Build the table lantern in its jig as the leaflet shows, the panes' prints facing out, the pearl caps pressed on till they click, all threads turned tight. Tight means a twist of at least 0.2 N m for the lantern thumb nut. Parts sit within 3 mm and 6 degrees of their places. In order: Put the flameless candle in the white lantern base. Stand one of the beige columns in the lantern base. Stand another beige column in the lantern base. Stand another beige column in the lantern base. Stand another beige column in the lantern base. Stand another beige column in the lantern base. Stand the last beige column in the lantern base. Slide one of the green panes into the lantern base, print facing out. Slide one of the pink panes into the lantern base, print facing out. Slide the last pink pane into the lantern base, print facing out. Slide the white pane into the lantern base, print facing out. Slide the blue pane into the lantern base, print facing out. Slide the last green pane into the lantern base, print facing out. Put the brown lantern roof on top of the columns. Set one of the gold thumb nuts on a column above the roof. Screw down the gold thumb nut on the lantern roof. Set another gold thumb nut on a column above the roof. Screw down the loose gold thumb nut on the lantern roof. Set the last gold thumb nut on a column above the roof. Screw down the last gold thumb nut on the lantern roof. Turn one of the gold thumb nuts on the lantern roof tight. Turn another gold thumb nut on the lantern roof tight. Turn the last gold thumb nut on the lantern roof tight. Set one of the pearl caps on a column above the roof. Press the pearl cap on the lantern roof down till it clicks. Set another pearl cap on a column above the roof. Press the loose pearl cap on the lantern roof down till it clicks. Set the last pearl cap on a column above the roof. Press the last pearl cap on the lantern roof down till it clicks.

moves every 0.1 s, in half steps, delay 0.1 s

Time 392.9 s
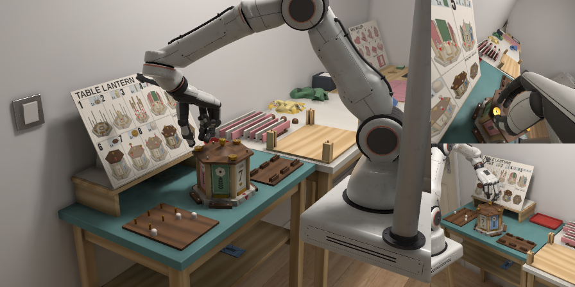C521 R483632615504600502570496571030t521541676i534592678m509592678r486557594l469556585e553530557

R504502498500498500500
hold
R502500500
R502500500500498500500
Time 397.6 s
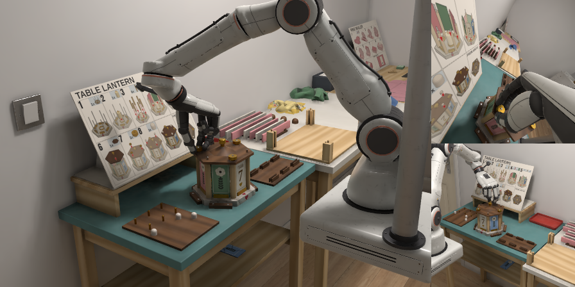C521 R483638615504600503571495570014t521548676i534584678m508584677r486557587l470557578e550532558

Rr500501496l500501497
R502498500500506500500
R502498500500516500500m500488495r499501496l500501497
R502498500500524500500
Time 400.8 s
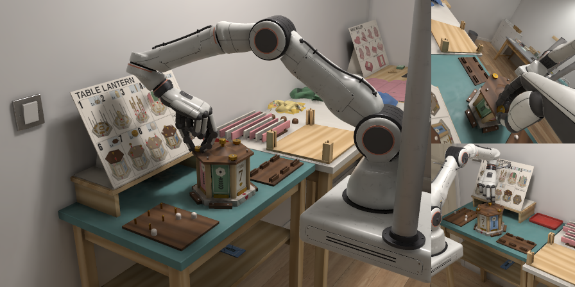C521 R483638616506600499598494482013t520549676i534582678m509584678r485561580l469560572e536550573

R504498498500510500500
R502498498500516500500
R504498498498522500500t514529489i496485494
R504498498498524500500
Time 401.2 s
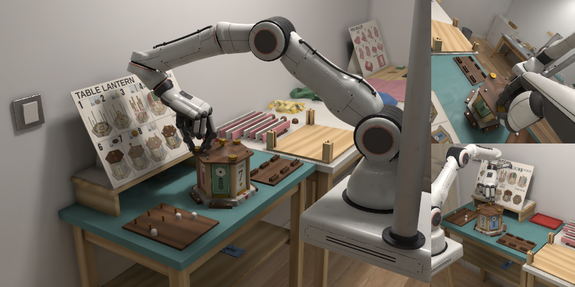C521 R483638616505600499596495473013t520549676i534582678m509584678r485561580l469560572e536551575

R504498498500518500500
R504498498500512502500
R504498498500512502500
R502498498500512500500
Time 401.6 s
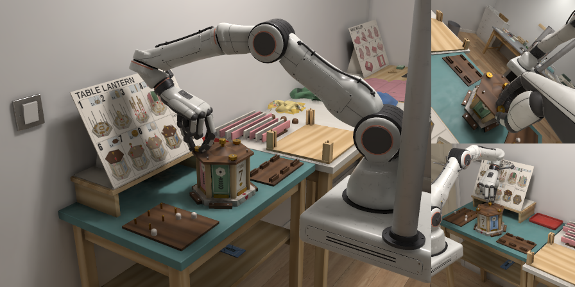C521 R483638616505600498593495463013t521549676i534582678m509584678r485561580l469560572e536552577

R502498498498512500500
R504498498498512500500
R502498500500498500500
R502498498502494500500
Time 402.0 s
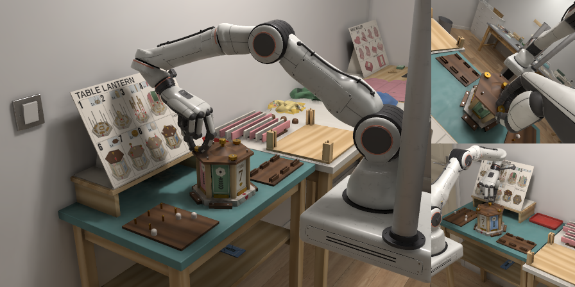C521 R483638616505600497590494458013t521549676i534582678m509584678r485561580l469560572e536553578

hold
hold
hold
R502498500500500500500t509520494i497490496m499490496
Rt502505499i499498499m500498499
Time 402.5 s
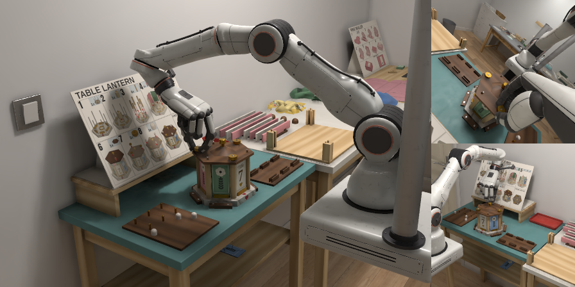C521 R483638616505600498592495461013t522549676i534582678m509584678r485561580l469560572e536553577

R502498500500500500500t500499500i500501500m500501500
Rt500499500i500501500m500501500
R502500500500498500500t501498500i500502500m500501500
R504496500t501498500i500502500m500502500
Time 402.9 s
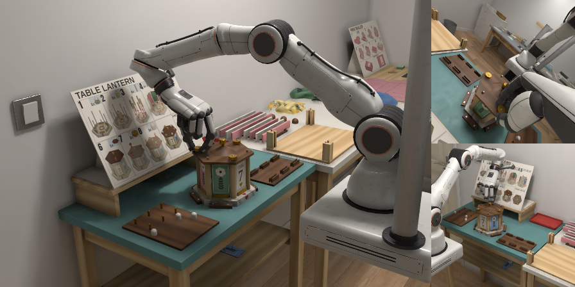C521 R483638616505600498592494462018t521546676i535585678m509586678r485561580l469560572e536553577

R504474498t501493500i500508500m500507500r500499502l500499502
R504450498500498502500i499508500r500500505l501497507
R513430493500492502500t500497500i499505500m500504500r500498505l501498505
R525426484500486500500r500497509l502497505
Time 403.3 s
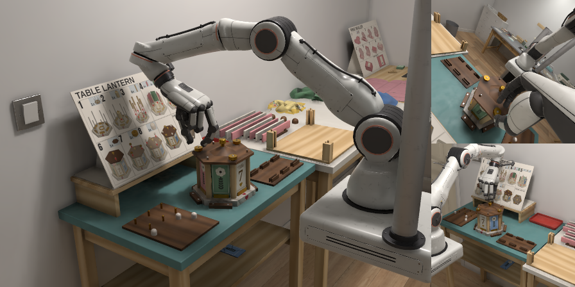C521 R483630616504600498593495464031t522540676i534592678m509593678r485560583l469557577e537551576

R544446467500476500500i500499500m500499500l501498504
R561476454500464502500r500501505l501498504
R572506447500458502500r500500503
R574522447500456502500r500500503l501500502
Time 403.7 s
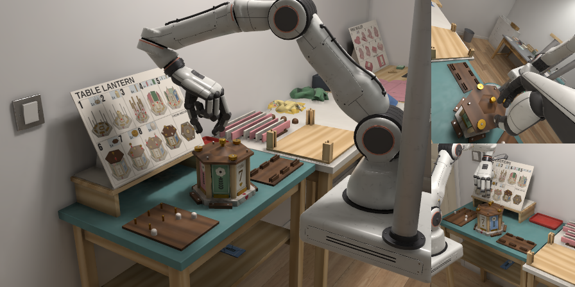C521 R493621608502600499599498485030t522541676i534592678m509592678r486558591l470555582e547537567

R572530449500458500500r500499502l500501502
R565530452500462500500
R544532467498476500500
R525530484498488498500
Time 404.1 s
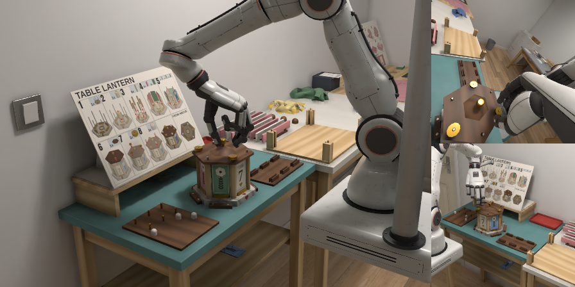C521 R508629597500600500599500516030t522541676i534592678m509592678r486557593l469555584e565523555

R510520495
R504506498
hold
hold
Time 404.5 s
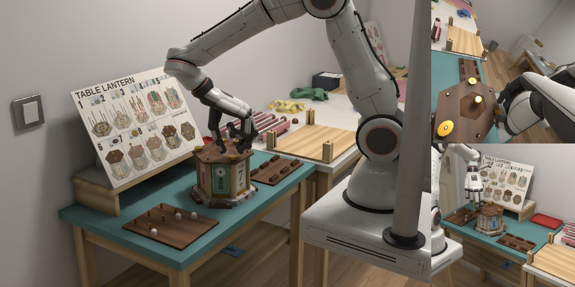C521 R509632596501600500598499518030t522541676i534592678m509592678r486557593l469555584e565523555

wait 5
R502500500
R502506500
R502510500
R504510498
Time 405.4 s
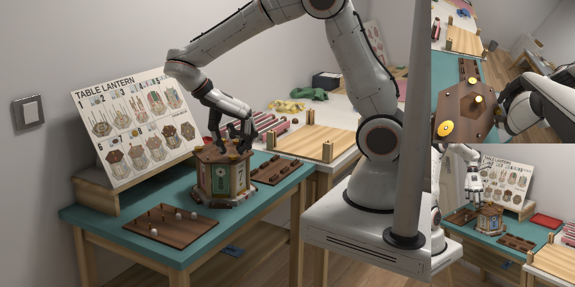C521 R509633596501600500598499518030t522541676i534592678m509592678r486557593l469555584e564524555

R504510498
R502510498
R502510500
R504508500
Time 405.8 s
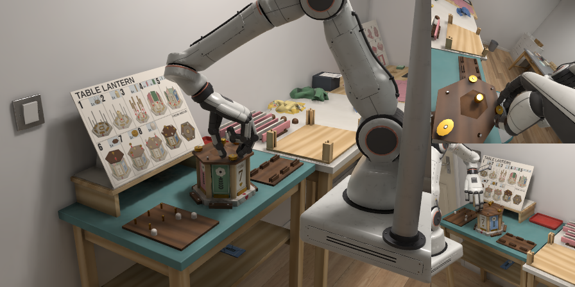C521 R509636596501600500598499518030t522541676i534592678m509592678r486557593l469555584e563524555

R504508500
R502506500
R502506500
R502504500
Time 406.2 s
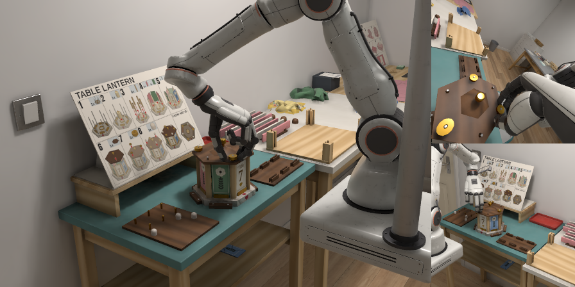C521 R509637596501600500598499518030t522541676i534592678m509592678r486557593l469555584e562524555

R504498500
hold
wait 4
Rt500504500i500495500m500494500
R502498500500502502500
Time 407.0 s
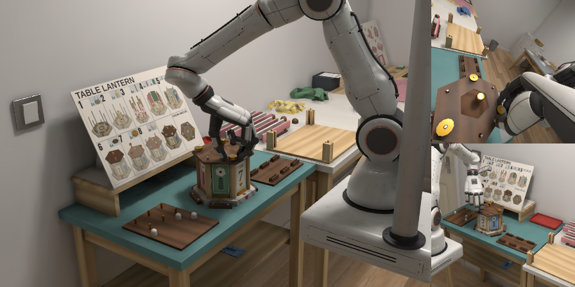C521 R509637596501600500598499518029t522541676i534592678m509592678r486557593l469555584e563524555

Rt500504500i500494500m500494500
R502498500500502500500t500504500i500494500m500494500
R502498500500504500500i500499499m500494499
Rt500501500i499500499m500499499
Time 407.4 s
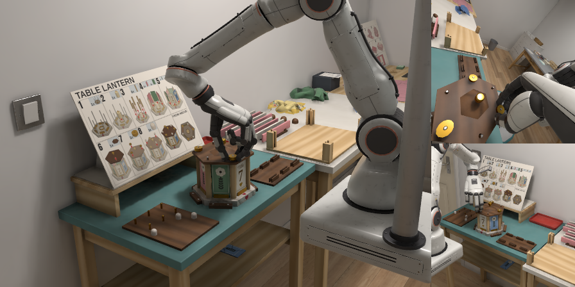C521 R509637596501600500599499516018t522546677i534586679m509585679r486557593l469555584e563524556

R500500500500502500500t501509497i498493498m500494497r500500499l501500499
R500500500500502500500t502520494i498488497m500490495r500500496l501501496
Rt502519494i498487497m500488495
R502498500t502521493i498487496m499487494r500500496l501501496
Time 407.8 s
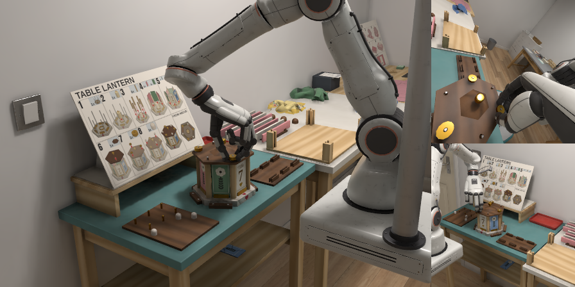C521 R509637596501600500599499514015t521548676i534585678m509584678r486557590l470556581e562524556

Rt503524492i497486495m499486494r500500496l501501497
Rt503527490i497485494m499485493r500501496l501501497
R502498500500502500500t504527490r500501496l500501497
R502498498500512500500r500501496l500501497
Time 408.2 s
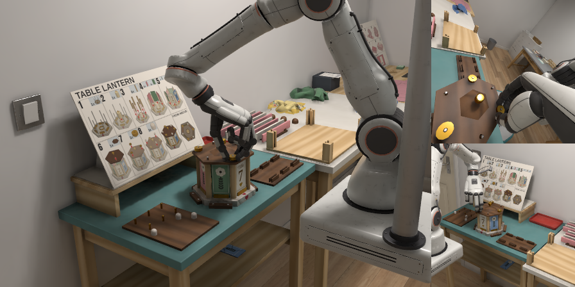C521 R509637596501600500599499514014t521548676i534584678m509584678r486558586l470558577e562524556

R502498500500522500500r500501496l500501497
R502498500500526500500
R502498500500528502500i497486495r499501497l500501497
R502498500500528502500
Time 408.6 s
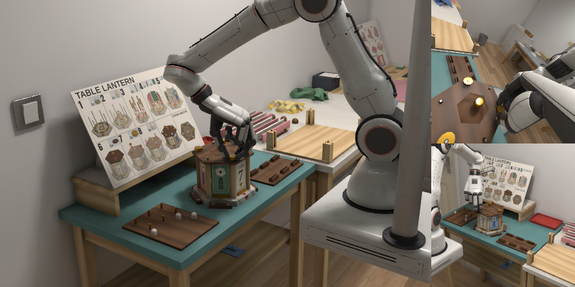C521 R509637596501600500600499496015t519548676i534584678m509584678r486559581l469559573e561526558

R502498498498526500500t507527490r499502498
R502498498498526500500
R502498498500526500500
R502498498500520502500
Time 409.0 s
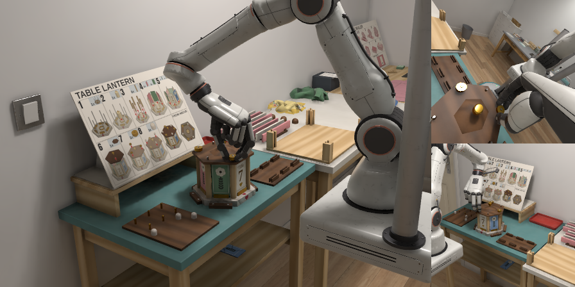C521 R509637596501600500597499477015t518548676i534584678m509585678r485561580l469559572e559527561

R502498498500514502500
R502498498500510500500t509527490
R500498498500510500500
R502498498498510500500
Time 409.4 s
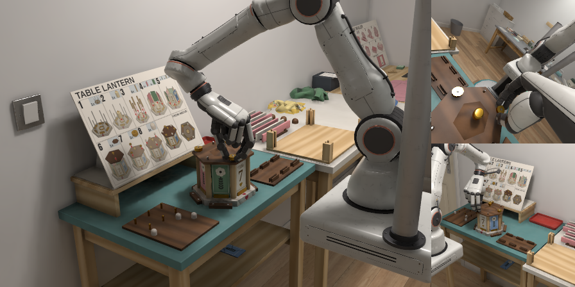C521 R509637596501600500595499470015t518548676i534583678m509585678r485561580l469559572e559527562

R502498498498510502500t510527490m498483492
R502498498500510502500
R502498498500510500500
R502498500500510500500t510527490i497486495m500488494
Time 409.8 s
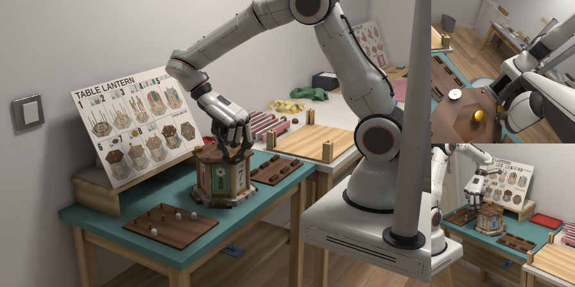C521 R509637596501600499593499462013t519548676i534584678m507582677r485561580l469559572e559528563

R502498500500510500500
R504498500500508500500
R504498500500510502500
R504498500500518502500
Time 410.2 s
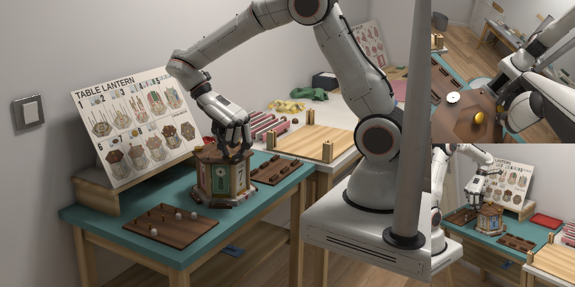C521 R509637596501600500590499456013t519549675i535584678m508582677r485561580l469559572e559528564

R504498500500524500500t511527490i496485495m500488495
R504498500500526500500
R502498500500528502500
R502498498500528502500
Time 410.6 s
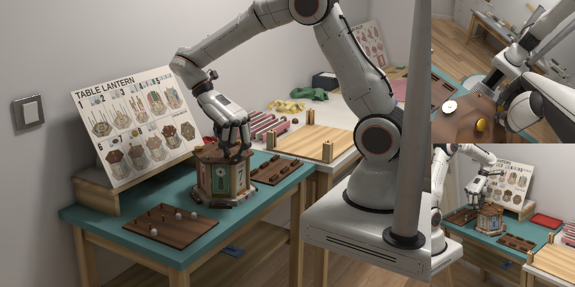C521 R509637597501600500582499442012t522549675i534583678m508583678r485561580l469559572e559528565

R502498498500526500500
R502498498498520500500
R502498498498514502500
R502500498500510502500
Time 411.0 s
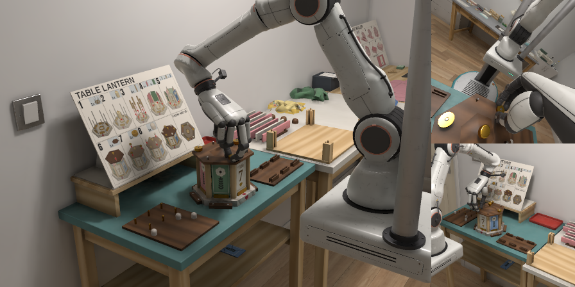C521 R509637597500600499570499429012t522549675i534583678m508583678r485561580l469559572e561528567

R502498498500510500500
R502498498500510500500
R502500498500510500500
R502500498500510500500
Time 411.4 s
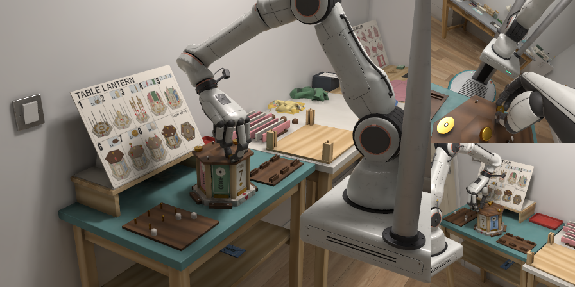C521 R509637597501600500566499425013t522549675i534582678m508583678r485561580l469559572e561528568

R502500498500510500500
R502498498500510502500
R502498498500510502500
R500500498500510500500
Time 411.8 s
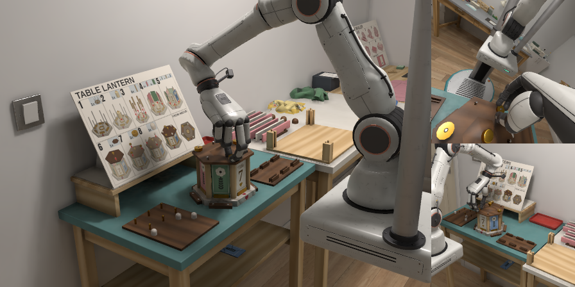C521 R509637597500600500560500420013t521549675i534582678m508584678r485561580l469559572e562528568

R500500498500510500500
hold
Rt508526491i497487495m500485493
R502498498500500500500
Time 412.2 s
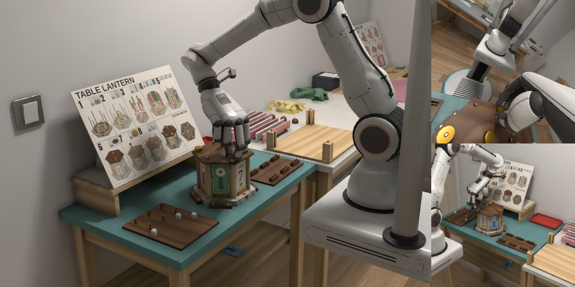C521 R509637597500600500557500418013t521549675i534582678m508584678r485561580l469559572e562528568

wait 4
R502500500500500500500t506521493i497490497m500488495
Rt502508498i499496499m500495498
R502498500500498500500t500499500i500501500m500501500
Rt500499500
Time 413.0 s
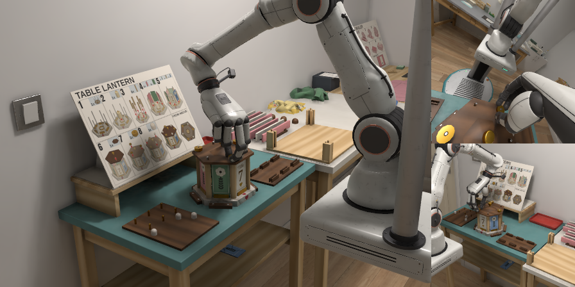C521 R509637597500600500559500419014t521548676i534583678m508584678r485561580l469559572e562528568

R500500498500498500500t501498500i500502500m500501500
R502496500t501498500i500502500m500502500
R502472500500498500500t501495500i500506500m500506500r500499501l500499501
R502444502500496500500t500494500i499508499m500508499r500499502l501498505
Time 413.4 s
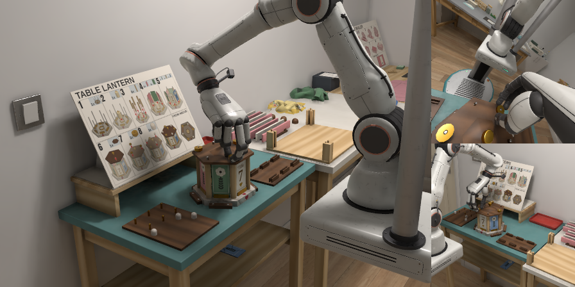C521 R509636597501600500560499420020t521545676i535586678m508587678r485561580l469559572e563527568

R505430514500480500500t500496501i499506500m501505500r500497509l500498504
R506434526500462500500i499502500r501498506l501498508
R506458534500450498500m501499500r500499504l501499505
R505484540502442498500r500500503l501500504
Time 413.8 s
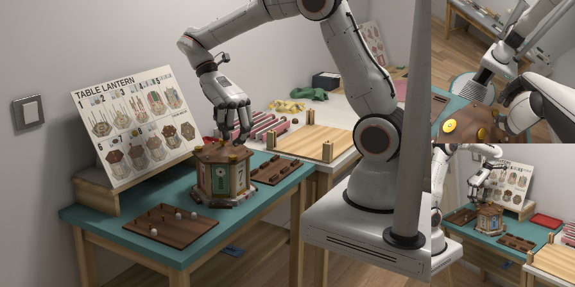C521 R510623600499600499572500430031t521540677i534593678m509593678r486558587l469557577e564526566

R505498542502440498500l500500502
R505498542502440498500r500500503l500500502
R505498542502440498500r500500503l500500502
R507498543502440498500r500500503l501500502
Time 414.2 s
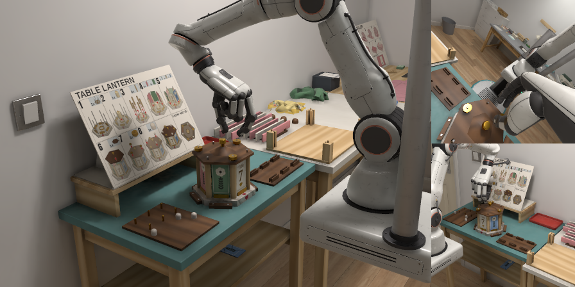C521 R510621610499600499596500473030t521541677i533592678m509592678r486557590l469556582e563526564

R507500543502440498500r500500503
R507498543502440498500l501499501
R507498543504440500500
R507504541504440500500
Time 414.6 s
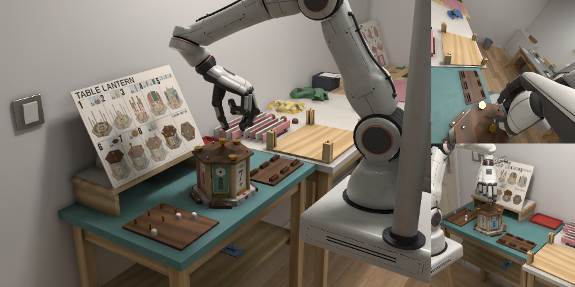C521 R511621618500600499599500512030t521541677i533592678m509592678r486557594l470556584e565525562

R507520539502444500500
R506538534502452500500
R505548522502470500500
R503544508502486500500
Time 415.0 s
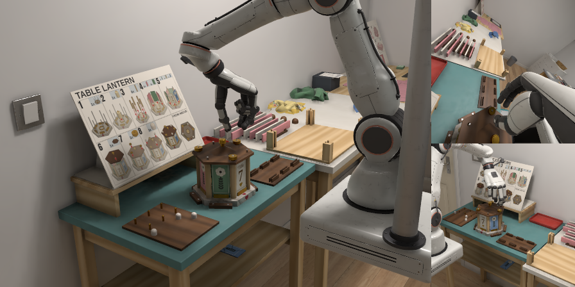C521 R512627627501600499584500554030t521541677i533592678m509592678r486557594l470555584e569522559

R502526502
hold
hold
hold
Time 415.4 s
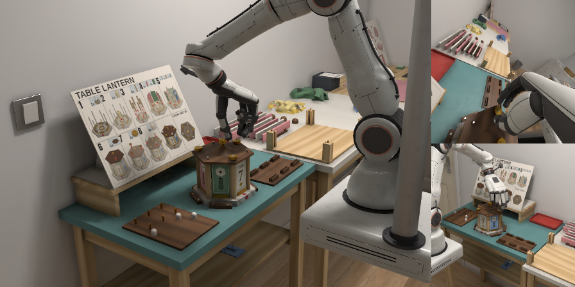C521 R512632628501600499582500557030t521541677i533592678m509592678r486557594l470555584e569522560

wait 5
R502500500
R502504500
R504508500
R504510498
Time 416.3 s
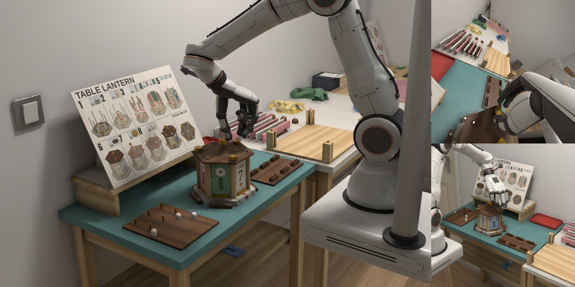C521 R512633628501600499582500557030t521541677i533592678m509592678r486557594l470555584e568523560

R502510498
R502510498
R504510498
R504508500
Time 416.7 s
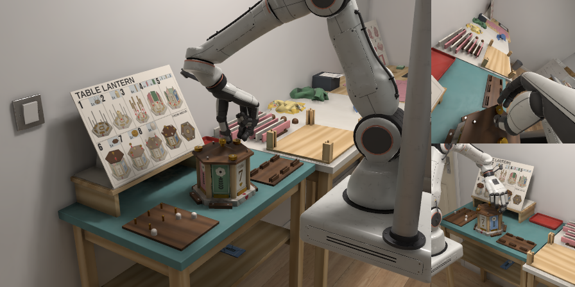C521 R513636628501600499582500557030t521541677i533592678m509592678r486557594l470555584e567523560

R502506500
R502506500
R502506500
R502498500
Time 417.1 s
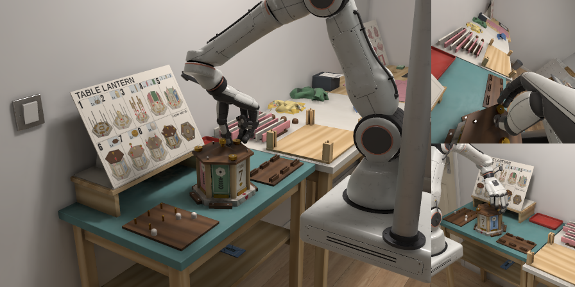C521 R513637628501600500582500557030t521541677i533592678m509592678r486557594l470555584e567523561

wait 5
Rt500501500i500501500
Rt500506500i500496500m500495500
R502498498500502500500
Rt500505500m500495500
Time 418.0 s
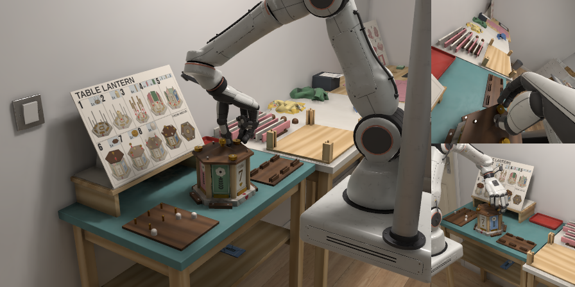C521 R513637628501600499583500557025t521544677i533590678m509589678r486557594l470555584e567523561

R502498500500502500500t500505500i500496500m500495500
R502498500500504500500t500505500i500496500m500495500
Rt501505498i500499499m500498499
R502500500500502500500t502516494i499494497m499493496r500500497l500501497
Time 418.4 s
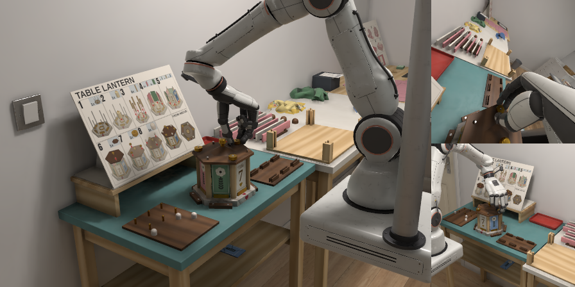C521 R513637628501600500584500555018t521547677i534587678m509586679r486557594l470555584e567524561

R502500500500502500500t503527490i498489496m499488494r500500496l501500496
Rt503529489i498487496m499487494r500500496l501501496
Rt504528490r500500496l501501496
Rr500500496
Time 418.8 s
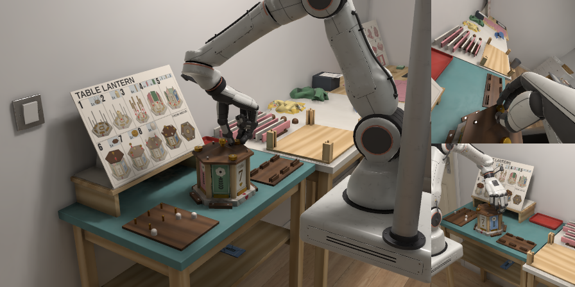C521 R513637628501600500584499554015t520549676i534586677m509585677r486557589l470556580e566524561

Rr500501496l500501497
R504498500500504502500r500501496l500501497
R504498500500512502500
R502498500500522500500r500501496l500501497
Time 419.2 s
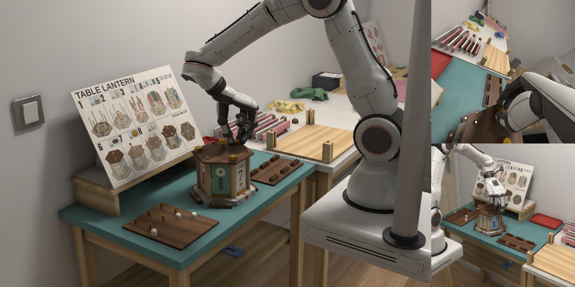C521 R513637628500600500585500552015t520549676i534586677m509585677r486558584l470558576e566524562

R502498500500526500500
R502498500500526500500t505528490r499501497l500501497
R502498500500528500500
R502498502500528500500r499502498
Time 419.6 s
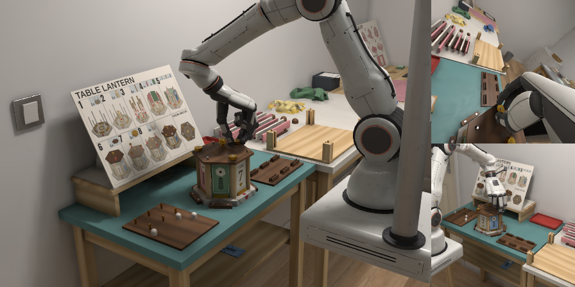C521 R513637628501600500594500535015t520549676i534586677m509585677r486559581l469559573e562527565

R504498502500526500500
R504498500500526500500
R504498500500528500500
R504498500500528500500
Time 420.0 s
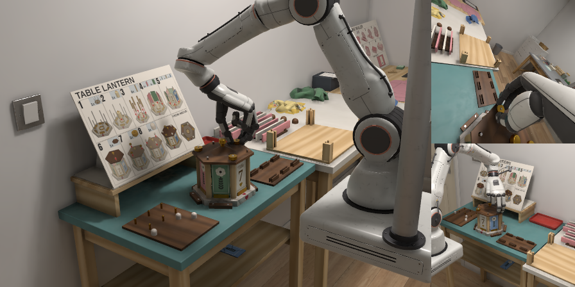C521 R513637628501600500599499515015t519549676i534586677m509585677r485560580l469559572e559529568

R504498500498528500500t508528490m500487494r500501499
R504498502498526502500
R504498502500526502500
R504498500500528500500
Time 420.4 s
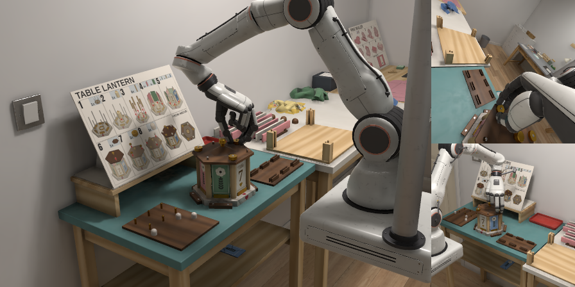C521 R512637628500600500600500495014t518550676i534585677m509585677r486561579l469559572e557532572

R504498500500528500500
R504498500500526500500t510528490m499487494
R504498500500526500500
R504498500500528500500
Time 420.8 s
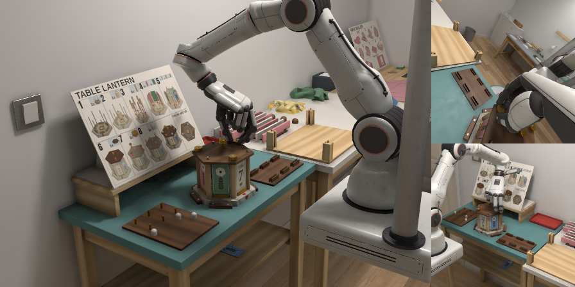C521 R512637628501600500597499475014t518550676i534585677m509585677r486561579l469559572e556534575

R506498500500528500500t512528490i497489496
R506498500498528502500
R504498500498528502500
R504498498500528500500
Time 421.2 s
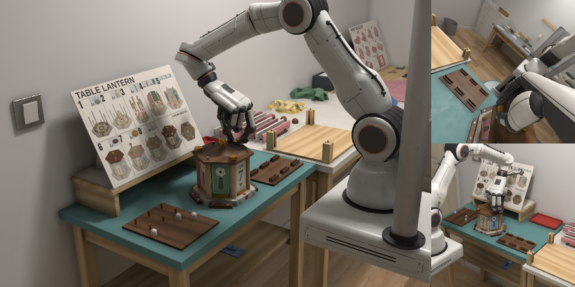C521 R513637629500600500589500455013t521550676i534584677m509585677r486561579l469559572e555536579

R504498498500528500500
R504498498500528500500
R504498498500528500500
R504498498500528500500
